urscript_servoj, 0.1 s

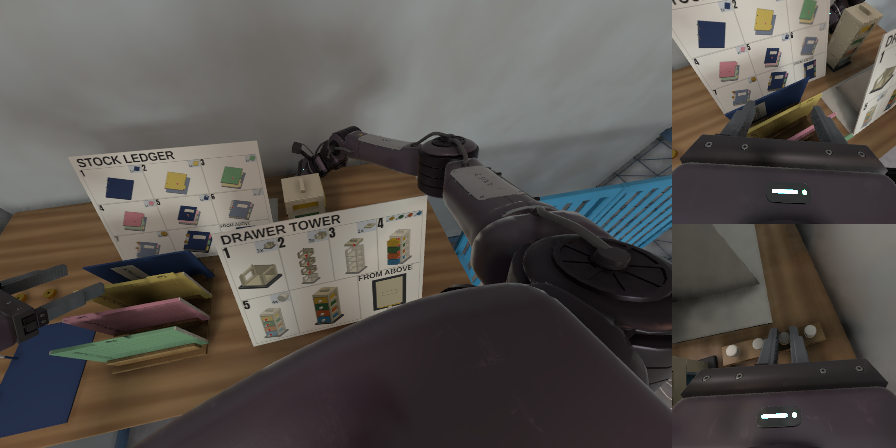R joints 66 31 -88 45 -35 29 -133, 689 -157 29, 35 66 -67, 88 -47 0, 14. L joints 109 102 -111 124 -42 18 -111, 460 279 247, 51 -60 -62, -76 -65 0, 78. Torso joints 751. Base. Camera 118 -32 650, 49 -27 -83, -47 -88 0
servoj([1.1472, 0.5345, -1.5278, 0.7807, -0.6073, 0.5006, -2.3275]) # right
rq_move(222) # right
servoj([1.9015, 1.7785, -1.9398, 2.1699, -0.7406, 0.3055, -1.9368]) # left
rq_move(75) # left
set_torso([0.751])
set_base([0.000, 0.000, 0.0000])

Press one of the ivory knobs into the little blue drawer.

servoj([1.1649, 0.5652, -1.5185, 0.8321, -0.6264, 0.4831, -2.3144]) # right
rq_move(255) # right
servoj([1.8989, 1.7168, -1.9302, 2.1703, -0.7316, 0.3168, -1.9147]) # left
rq_move(107) # left
set_base([0.000, 0.000, -0.0002])
